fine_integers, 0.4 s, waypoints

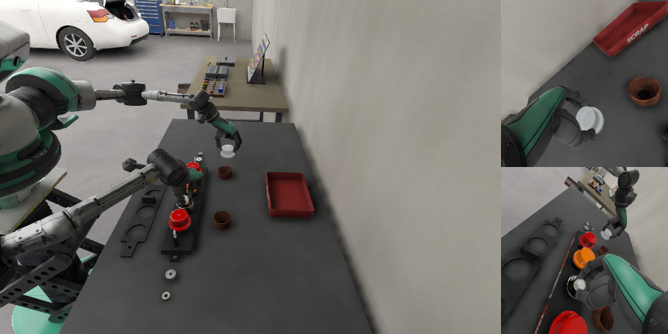R 532 -42 72, 1 0 -100, 16 99 1, 15, tips 15 32 124, 24 64 126, 6 61 125, -10 43 55, -22 42 50. L 642 288 46, 0 0 -100, -100 0 0, 42, tips 15 -19 124, 24 -75 125, 7 -75 125, -9 -40 59, -21 -39 53. Base. Camera 690 -605 596, 5 81 -58, 100 -2 5
53211,-4213,7153,2436,31223,80,1511,1508,3226,12408,2449,6417,12552,602,6056,12544,-1027,4293,5529,-2229,4173,5037,64234,28759,4595,22237,-22168,-15,4167,1512,-1864,12430,2387,-7534,12536,673,-7528,12516,-932,-3971,5859,-2095,-3924,5325,0,0,0

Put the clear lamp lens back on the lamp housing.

53230,-4218,7118,2436,31231,66,0,1881,5127,11718,2152,4861,12022,612,5649,12412,-1055,4347,5593,-2193,4171,5029,64160,28759,5748,22234,-22154,-29,2643,1615,-4079,11930,2226,-6421,12337,652,-6514,12217,-1037,-4080,5732,-2092,-4022,5197,5,4,5
